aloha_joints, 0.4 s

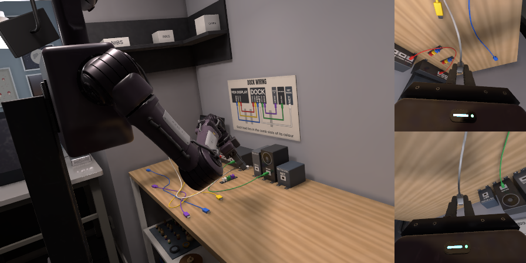R joints 30 12 -55 90 5 -96 81, 541 -53 169, 41 -29 -86, 59 81 1, 15. L joints -1 54 -2 101 -66 -61 131, 472 474 169, 34 40 -85, -77 64 0, 15. Torso joints 927. Base. Camera -85 -836 554, 48 85 -22, 84 -52 -15
[-0.014, 0.946, -0.030, 1.768, -1.149, -1.070, 2.278, 0.13, 0.517, 0.214, -0.954, 1.573, 0.083, -1.682, 1.422, 0.13, 0.927, 0.000, 0.000, 0.000]

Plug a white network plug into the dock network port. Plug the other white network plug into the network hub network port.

[0.123, 0.958, -0.100, 1.808, -1.211, -0.966, 2.113, 0.00, 0.494, 0.214, -0.849, 1.660, -0.010, -1.664, 1.248, 0.00, 0.927, 0.000, 0.000, 0.000]
